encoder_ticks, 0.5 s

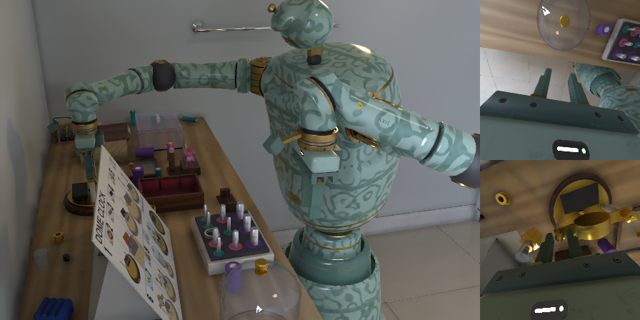R joints 104 36 -91 63 -125 108 12, 647 -300 871, 0 0 -100, -34 -94 1, 26. L joints 132 75 -91 113 162 -142 76, 428 381 1035, 1 0 -100, -35 -94 0, 34. Torso joints 208. Base. Camera 961 998 1493, -48 -77 -42, -85 52 1
3233,2463,1014,2770,630,3282,2183,26,3550,2901,1010,3332,3895,433,2912,34,208,0,0,2048

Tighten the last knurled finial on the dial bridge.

3277,2463,928,2777,713,3225,1439,26,3550,2901,1010,3332,3895,433,2912,34,208,0,0,2048
